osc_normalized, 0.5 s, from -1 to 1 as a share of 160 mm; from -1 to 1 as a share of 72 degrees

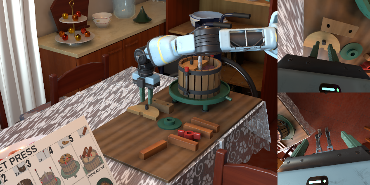R 419 -100 418, 0 0 -100, 0 -100 0, 110. L 502 616 72, 0 0 -100, -96 -26 0, 29. Base. Camera -861 1655 906, 73 -54 -42, -60 -80 -3

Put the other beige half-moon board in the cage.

[0.000, 0.000, 0.000, 0.000, 0.000, 0.000, -1.00, -0.003, -0.004, -0.098, 0.003, 0.006, -0.007, 0.48, 0.000, 0.000, 0.000]
